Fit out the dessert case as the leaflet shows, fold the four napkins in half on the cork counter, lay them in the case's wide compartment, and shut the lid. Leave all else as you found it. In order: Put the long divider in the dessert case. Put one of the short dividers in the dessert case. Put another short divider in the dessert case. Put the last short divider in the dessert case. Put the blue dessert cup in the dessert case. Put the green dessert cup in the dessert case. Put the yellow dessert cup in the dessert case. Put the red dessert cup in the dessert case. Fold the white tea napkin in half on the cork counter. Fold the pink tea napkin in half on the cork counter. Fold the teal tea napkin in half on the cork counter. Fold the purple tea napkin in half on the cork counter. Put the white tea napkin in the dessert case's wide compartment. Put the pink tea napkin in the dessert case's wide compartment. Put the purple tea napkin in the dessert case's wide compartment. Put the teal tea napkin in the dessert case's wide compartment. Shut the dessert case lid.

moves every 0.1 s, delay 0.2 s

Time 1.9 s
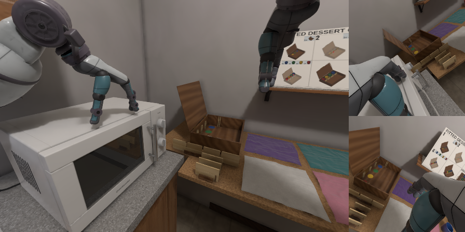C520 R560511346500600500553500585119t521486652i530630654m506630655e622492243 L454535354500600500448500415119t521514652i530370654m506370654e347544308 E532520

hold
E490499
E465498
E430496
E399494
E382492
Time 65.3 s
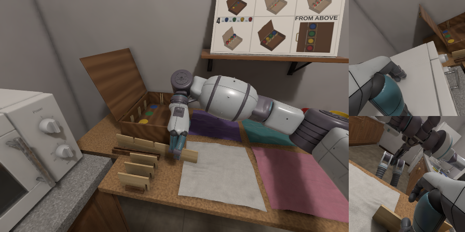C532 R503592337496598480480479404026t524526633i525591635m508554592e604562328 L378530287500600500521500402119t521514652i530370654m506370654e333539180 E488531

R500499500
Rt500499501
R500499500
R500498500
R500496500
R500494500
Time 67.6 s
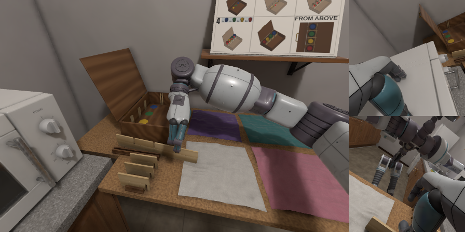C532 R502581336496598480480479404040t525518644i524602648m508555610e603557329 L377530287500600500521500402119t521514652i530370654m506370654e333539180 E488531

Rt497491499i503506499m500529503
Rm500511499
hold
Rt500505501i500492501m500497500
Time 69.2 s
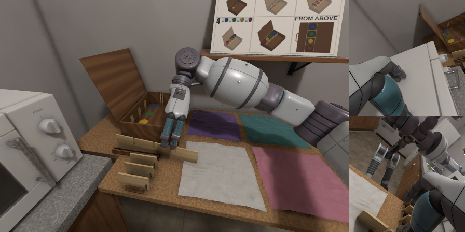C532 R498576339482598491477486404057t522518653i530594655m506596654e606557328 L377530287500600500521500402119t521514652i530370654m506370654e333539180 E488531

R494496504504502505500t500510500i500494500m500490500e505498498
R494499504504502505500t500510500i500495500m500495500e505499498
R493501504503501506500t500501499i500497499m500499499e504502498
R492503505503501506500t500509498i500491498m500496499
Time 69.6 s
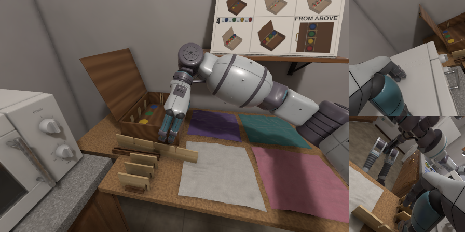C532 R495574341475597496475490404033t522529653i530581655m506583655e607556327 L378530287500600500521500402119t521514652i530370654m506370654e333539180 E488531

R492504505503501506500t500501500i500499500m500498500
R492505505504501506500t500503501i500502501
R493505505504501506500t500502500i500501500m500499500
R492504505504501506500t501511497i500493498m500496499
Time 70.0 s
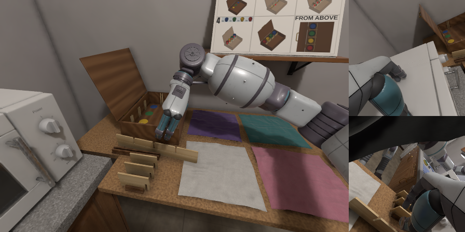C532 R492574343467595501474492404020t522537652i530575654m506579654e608557326 L378529287500600500521500402119t521514652i530370654m506370654e333539180 E488531

R492504505503501505500t499500500i500501500m500501500
R492504505503501505500
R492505505503501506500t499495502
R492505505504501506500
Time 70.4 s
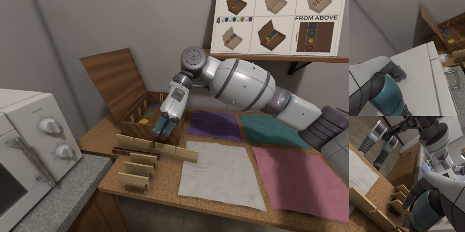C532 R489576345461592506473495404013t522542652i530574653m506577654e609560326 L378529287500600500521500402119t521514652i530370654m506370654e333539180 E488531

R493504505504501506500
R492504505504501506500
R492505506503501506500
R492505506503501505500
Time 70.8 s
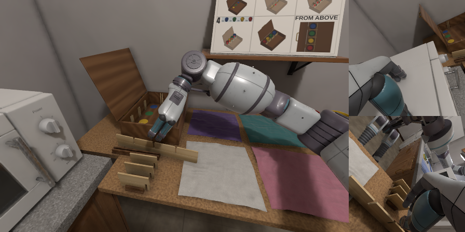C532 R485577347454588510472497404022t521537653i530579655m506580654e609563325 L378529287500600500521500402119t521514652i530370654m506370654e333539180 E488531

R493504505503501505500
R494503503503501505500
R495502503
R497502502501500502500e502499499
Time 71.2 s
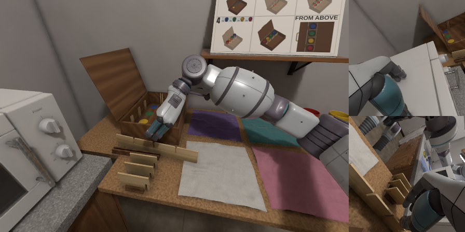C532 R481579349447583515471499404022t521537653i530579655m506580654e609566324 L378530287500600500521500402119t521514652i530370654m506370654e333539180 E488531

R499501501501500501500e502498499
R500500500
hold
hold
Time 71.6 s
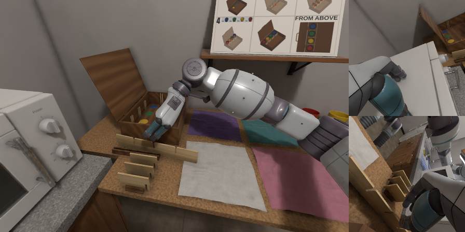C532 R480580351444581517471500404022t521537653i530579655m506580654e610567324 L378530287500600500521500402119t521514652i530370654m506370654e333539180 E488531

hold
R500501500
R500503500
R500505500
R500506500
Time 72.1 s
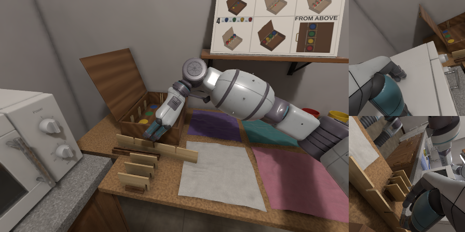C532 R479580350444581518471500404022t521537653i530579655m506580654e610567324 L378530287500600500521500402119t521514652i530370654m506370654e333539180 E488531

R500506500
R500506500
R500506500
R501506500
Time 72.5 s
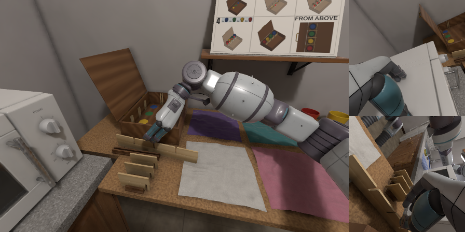C532 R479583350444581518471500404022t521537653i530579655m506580654e610568323 L377530287500600500521500402119t521514652i530370654m506370654e333539180 E488531

R501506500
R500506500
R500506500
R500506500
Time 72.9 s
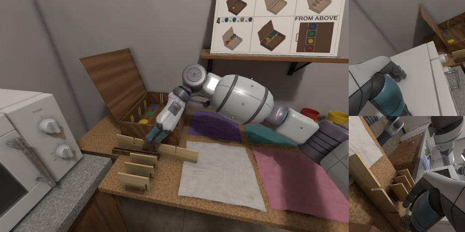C532 R480585350444581518471500404022t521537653i530579655m506580654e611569323 L377530287500600500521500402119t521514652i530370654m506370654e333539180 E488531

R500506500
R500506500
R500506500
R500506500
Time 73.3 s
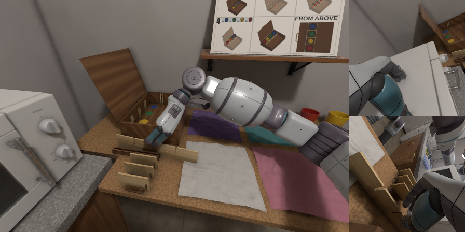C532 R480588350444581518471500404022t521537653i530579655m506580654e611571322 L377530287500600500521500402119t521514652i530370654m506370654e333539180 E488531

R500506500e502500499
R500506500e503499499
R500506500
R500506500499500500500
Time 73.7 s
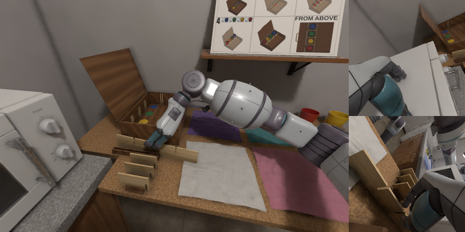C532 R480590350444581518470500404022t521537653i530579655m506580654e611572322 L378530287500600500521500402119t521514652i530370654m506370654e333539180 E488531

R500505501
R500506501
R500506500
R500506500
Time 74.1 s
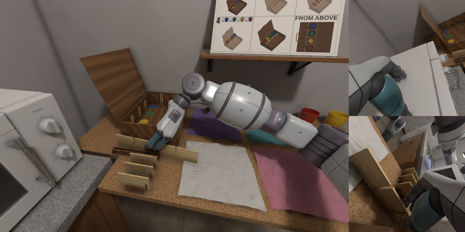C532 R480592351444581517470500404022t521537653i530579655m506580654e611572322 L378530287500600500521500402119t521514652i530370654m506370654e333539180 E488531

R500506500
R500506500
R500506500
R500505500
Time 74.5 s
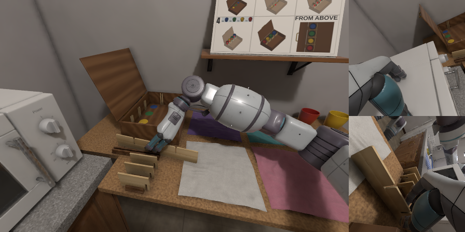C532 R480595351444581517470500404022t521537653i530579655m506580654e611573321 L378530287500600500521500402119t521514652i530370654m506370654e333539180 E488531

R501505500
hold
hold
hold
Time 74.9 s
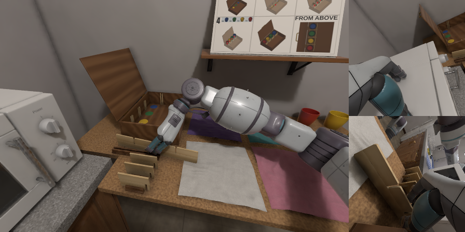C532 R480597351444581517470500404022t521537653i530579655m506580654e612574321 L378530287500600500521500402119t521514652i530370654m506370654e333539180 E488531

Rt500504500i500498500m500498500
Rt500507500i500495500m500495500
hold
Rt500506500i500495500m500495500
Rt500505500i500495500m500495500
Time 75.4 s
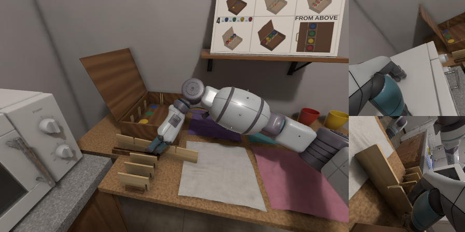C532 R480597351444581517470500404014t521542654i530576655m506577654e612575321 L378530287500600500521500402119t521514652i530370654m506370654e333539180 E488531

Rt500505500i500495500m500495500
Rt500505500i500495500m500495500
Rt500503500i500499500m500495500
Rt500502499i500498499m500499500
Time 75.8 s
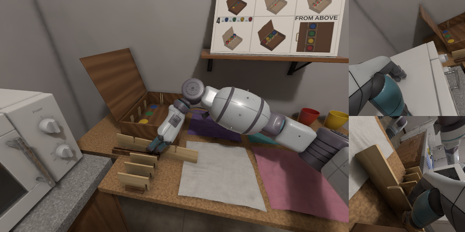C532 R480597351444581517470500404003t521547654i530571655m506571654e612575321 L378530287500600500521500402119t521514652i530370654m506370654e333539180 E488531

Rt501509497i500494498m500498499
Rt502517494i500490496m500497497
Rt502520492i499487495m501495497
Rt502519493
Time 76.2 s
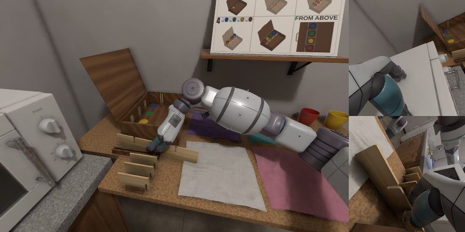C532 R480597351444581517470500404001t521548654i530569655m506569655e612575321 L378530287500600500521500402119t521514652i530370654m506370654e333539180 E488531

Rm501494497
hold
hold
hold
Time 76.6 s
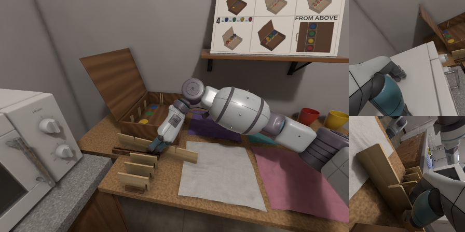C532 R480597351444581517470500404000t521549653i529569654m506570654e612575321 L378530287500600500521500402119t521514652i530370654m506370654e333539180 E488531

hold
R500498500
R500496500
R500494500
R500492500
R500490500
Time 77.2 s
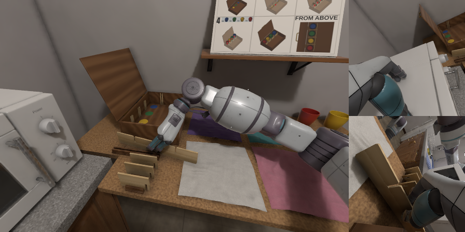C532 R480596351444581517470500404000t521549653i529569654m506569654e612574321 L378530287500600500521500402119t521514652i530370654m506370654e333539180 E488531

R500489500
R500490500
R500491500e500493502
R500493500
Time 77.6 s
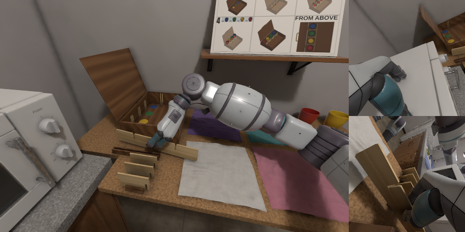C532 R480592351444581517470500404000t521549653i529569654m506569654e611573321 L378530287500600500521500402119t521514652i530370654m506370654e333539180 E488531

R500495500
hold
hold
hold
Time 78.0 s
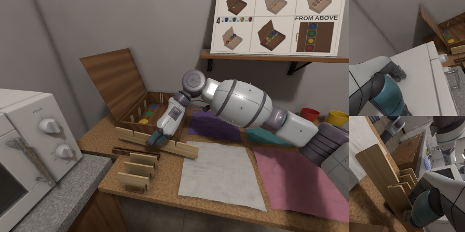C532 R480590351444581517470500404000t521549653i529569654m506569654e611571322 L378530287500600500521500402119t521514652i530370654m506370654e333539180 E488531

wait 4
R501496500
R501491499
R503485499501500501500
R504480498
R505476498
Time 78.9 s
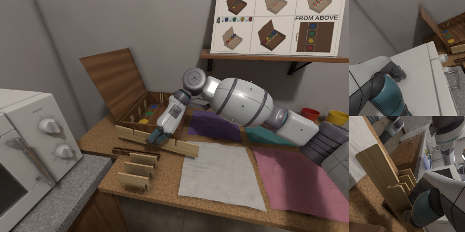C532 R480587351444581517470500404000t521549653i529569654m506569654e611570322 L378530287500600500521500402119t521514652i530370654m506370654e333539180 E488531

R505475498e500486503
R505475499e502486502
R505475499e502485502
R506475499
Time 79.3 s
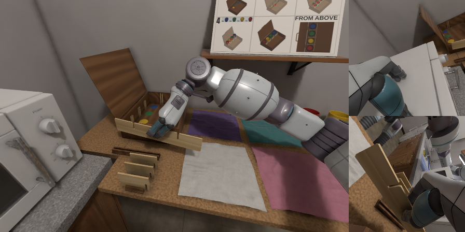C532 R482578350443581518471500404000t521549653i529569654m506569654e612567323 L378530287500600500521500402119t521514652i530370654m506370654e333539180 E488531

R506475499
R505479500500501500500
R504482502500503500500
R503489505500507500500
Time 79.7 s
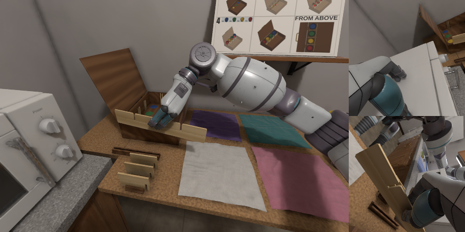C532 R484568350443580518470500405000t521549653i529569654m506569654e613562323 L378530287500600500521500402119t521514652i530370654m506370654e333539180 E488531

R502494507500509500500
R502498507500511500500
R502499508500512500500
R503499508500512500500e511495494
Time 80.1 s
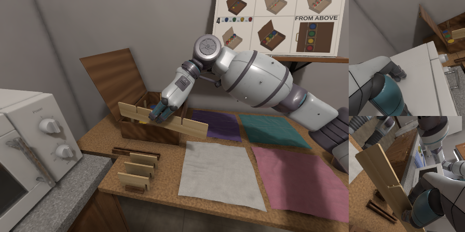C532 R486564352446581523461500408000t521549653i529569654m506569654e615559323 L378530287500600500521500402119t521514652i530370654m506370654e333539180 E488531

R503499509500511500500e511494494
R502498509500511501500
R501499509500512501500
R500500510500512500500
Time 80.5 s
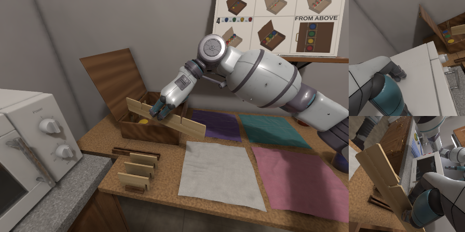C532 R487564356451581532446500416000t521549653i529569654m506569654e618558321 L377530287500600500521500402119t521514652i530370654m506370654e333539180 E488531

R499500511500511500500t504518494
R497499513500511500500
R495500515500512500500
R494500515501512501500
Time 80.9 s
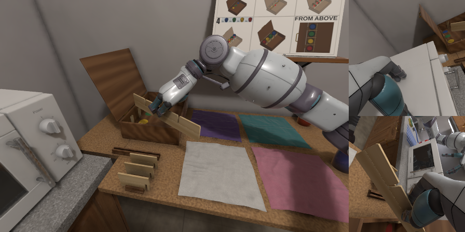C532 R487564361456581539433500426000t521549653i529569654m506569654e621557319 L378530287500600500521500402119t521514652i530370654m506370654e333539180 E488531

R494500515501511501500e500494501
R495499515501511500500
R494499516500512500500
R494500516500512501500
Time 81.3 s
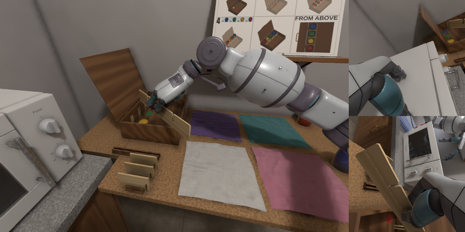C532 R485564366462581545423500436000t521549653i529569654m506569654e620555320 L378530287500600500521500402119t521514652i530370654m506370654e333539180 E488531

R494501516500511500500
R494500516500511500500
R494499515501512500500
R494500515501512501500
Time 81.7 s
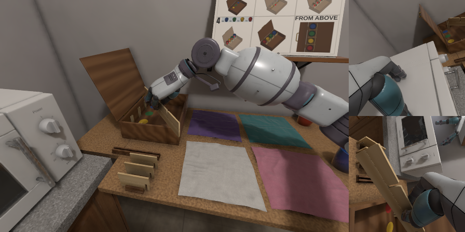C532 R483564374471581551413500451000t521549653i529569654m506569654e618553321 L378530287500600500521500402119t521514652i530370654m506370654e333539180 E488531

R494500515501511501500e494493504
R494500517500511500500
R494500518500511500500
R492502519500511500500
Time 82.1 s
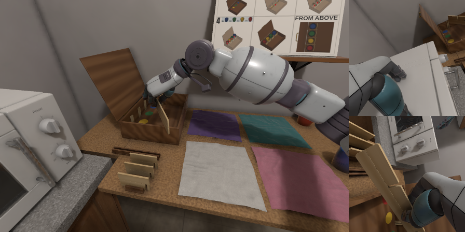C532 R480564381480581556406500466000t521549653i529569654m506569654e615551323 L378530287500600500521500402119t521514652i530370654m506370654e333539180 E488531

R492502520501511500500
R491503521501510500500
R491503521500510500500
R491503521500510500500
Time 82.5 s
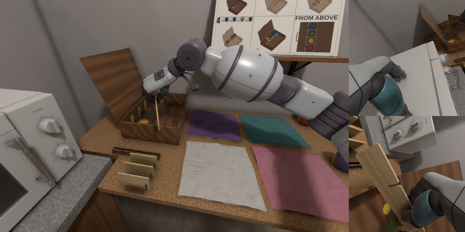C532 R478564389489581558402500481000t521549653i529569654m506569654e611549326 L378530287500600500521500402119t521514652i530370654m506370654e333539180 E488531

R492503522501510500500e485497507
R491504521501510500500e485496507
R491503521501510501500e484496507
R491504521500510500500
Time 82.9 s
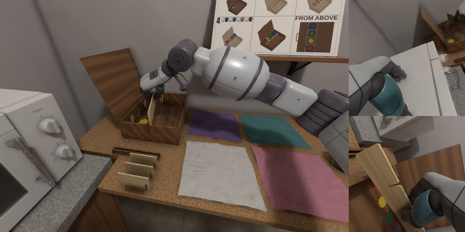C532 R474566398497581559400500495000t521549653i529569654m506569654e604549329 L378530287500600500521500402119t521514652i530370654m506370654e333539180 E488531

R492503522500510500500
R491504521501510500500
R492503520501509500500
R494501514501506500500
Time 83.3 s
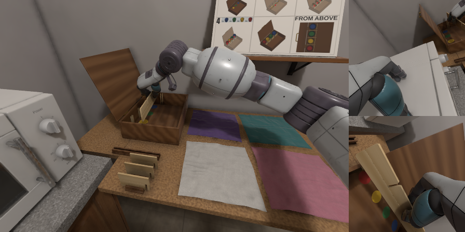C532 R471568407506581558400500510000t521549653i529569654m506569654e597547332 L378530287500600500521500402119t521514652i530370654m506370654e333539180 E488531

R496500509500504500500
R498500504
R500500502501501500500
hold
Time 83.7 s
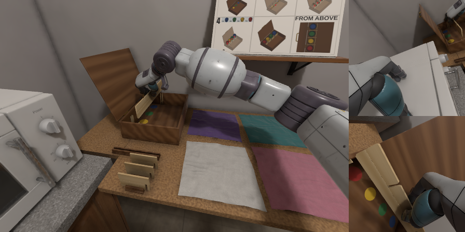C532 R469568412511581558402500518000t521550653i529569654m506569654e591547334 L378530287500600500521500402119t521514652i530370654m506370654e333539180 E488531

hold
hold
R500501500
hold
R500503501499499501500
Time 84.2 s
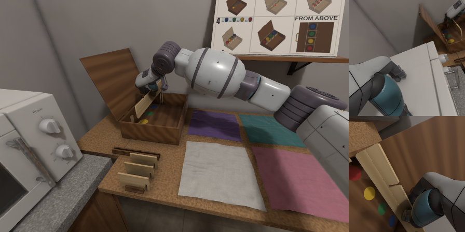C532 R469568413511580558402500518000t521550653i529569654m506569654e590548334 L377530287500600500521500402119t521514652i530370654m506370654e333539180 E488531

R500504501
R501505501499499500500
R500504501499498500500
R500504502
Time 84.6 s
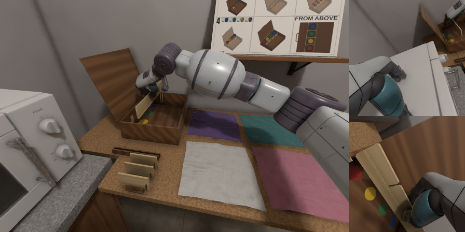C532 R469570413510581558402499517000t521550653i529569654m506569654e591548334 L377530287500600500521500402119t521514652i530370654m506370654e333539180 E488531

R500505502499498501500
R501505502
R501505502
R500504501499499500500
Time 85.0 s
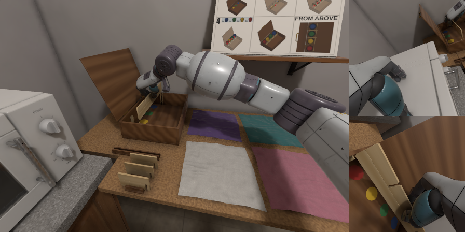C532 R469572414508582557401499515000t521550653i529569654m506569654e591550334 L378530287500600500521500402119t521514652i530370654m506370654e333539180 E488531

hold
R500501500
hold
hold
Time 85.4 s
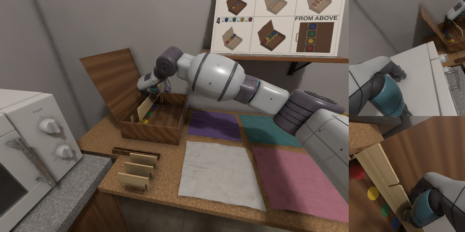C532 R469573414507582556401499514000t521550653i529569654m506569654e591550334 L378530287500600500521500402119t521514652i530370654m506370654e333539180 E488531

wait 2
R500500500
R501502500
R501503499500501500500
R501504499
R500504500
R500505500
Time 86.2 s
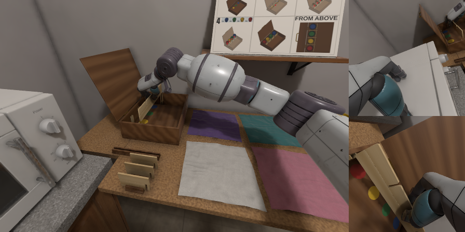C532 R469574414507582556401499514000t521550653i529569654m506569654e591551334 L378530287500600500521500402119t521514652i530370654m506370654e333539180 E488531

R500505500
R500506500e503500499
R500506500
R500505500
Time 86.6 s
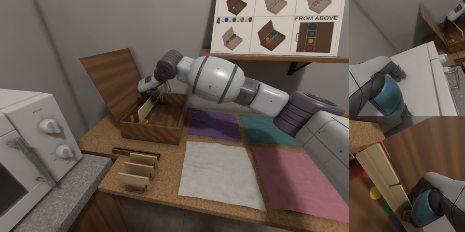C532 R469576414507582556401499515000t521550653i529569654m506569654e591552334 L377530287500600500521500402119t521514652i530370654m506370654e333539180 E488531

R500505500
R500505500
R500505500
R500505500
